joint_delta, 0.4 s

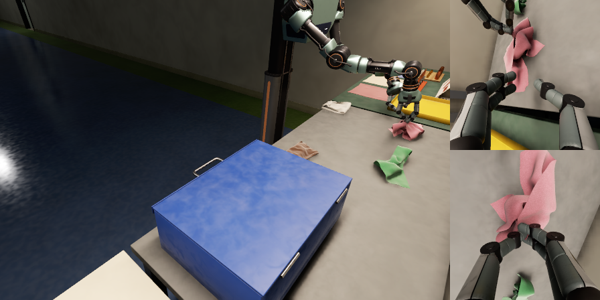R joints 46 -11 47 -3 -80 -6, 685 -108 910, 22 11 -97, 95 21 24, 0, tips 0 -4 145, 12 -3 144, -12 2 147. L joints 14 -4 79 45 -61 -27, 615 57 903, 51 -66 -55, -74 -2 -67, 28, tips 0 23 146, 12 -22 147, -12 -22 147. Torso joints 799. Base. Camera 810 -1548 1458, -57 63 -54, 74 67 0

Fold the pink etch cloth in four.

R487493578493435499500t500530479i500483489m500474484 L500500500500500500499t500501500i500500500m500500500 B500500500
